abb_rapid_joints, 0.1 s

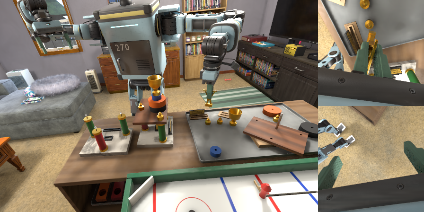R joints 110 66 -67 123 110 -98 0, 361 -266 1200, 13 22 -97, 88 -47 1, 110. L joints 93 81 -91 107 86 -81 -79, 386 473 969, 0 0 -100, 97 -25 0, 11. Torso joints 498. Base. Camera 1020 423 1301, -82 -25 -52, -23 97 -10
T_ROB_R: MoveAbsJ [109.8,66.2,-66.7,123.4,109.7,-97.9,-0.4], vmax, fine, tool0;
T_ROB_R: g_MoveTo 110.0;
T_ROB_L: MoveAbsJ [93.4,81.4,-90.7,106.6,85.7,-81.2,-79.1], vmax, fine, tool0;
T_ROB_L: g_MoveTo 10.7;
Set_torso [497.5];
Set_base [0.0,0.0,0.0];

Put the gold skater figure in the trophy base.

T_ROB_L: MoveAbsJ [95.6,74.9,-88.0,104.6,87.0,-86.1,-72.9], vmax, fine, tool0;
T_ROB_L: g_MoveTo 0.0;
